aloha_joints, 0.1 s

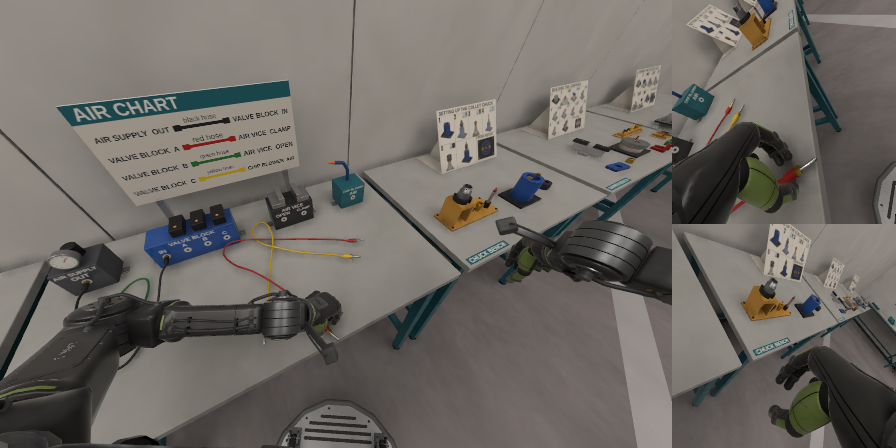R joints 103 85 -108 131 -129 78 -98, 406 -378 203, 1 0 -100, 86 -51 1, 28, tips 15 25 124, 24 68 125, 6 68 125, -10 40 66, -21 39 60. L joints 46 39 -85 126 22 -69 53, 334 40 26, -4 3 -100, -79 61 5, 28, tips 15 -26 124, 23 -68 125, 6 -68 126, -10 -41 66, -21 -39 59. Torso joints 457. Base. Camera 103 3 630, 71 4 -70, 5 -100 0
[0.799, 0.673, -1.487, 2.194, 0.385, -1.199, 0.918, 0.29, 0.015, -0.026, 0.124, 0.023, -0.068, 0.125, 0.006, -0.068, 0.126, -0.010, -0.041, 0.066, -0.021, -0.039, 0.059, 1.805, 1.475, -1.886, 2.283, -2.258, 1.367, -1.710, 0.29, 0.015, 0.025, 0.124, 0.024, 0.068, 0.125, 0.006, 0.068, 0.125, -0.010, 0.040, 0.066, -0.021, 0.039, 0.060, 0.457, 0.000, 0.000, 0.000]

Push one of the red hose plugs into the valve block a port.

[0.775, 0.671, -1.496, 2.171, 0.356, -1.173, 0.918, 0.29, 0.015, -0.025, 0.124, 0.023, -0.068, 0.125, 0.006, -0.069, 0.125, -0.010, -0.040, 0.065, -0.021, -0.039, 0.060, 1.805, 1.475, -1.886, 2.283, -2.258, 1.367, -1.710, 0.29, 0.015, 0.025, 0.124, 0.024, 0.068, 0.125, 0.006, 0.068, 0.125, -0.010, 0.040, 0.065, -0.021, 0.039, 0.060, 0.457, 0.000, 0.000, 0.000]
